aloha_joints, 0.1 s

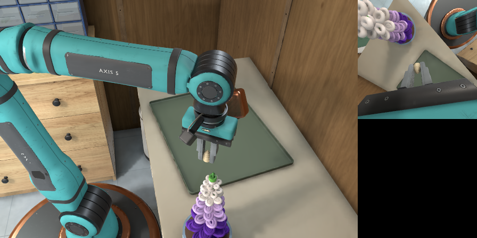R joints 35 -20 113 0 87 -80, 378 -219 209, 1 1 -100, -71 70 0, 17. Camera 129 -660 785, 28 68 -67, 93 -38 -1
[0.610, -0.357, 1.973, 0.008, 1.523, -1.402, 0.15]

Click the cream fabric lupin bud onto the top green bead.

[0.697, -0.327, 1.846, 0.002, 1.623, -1.488, 0.08]
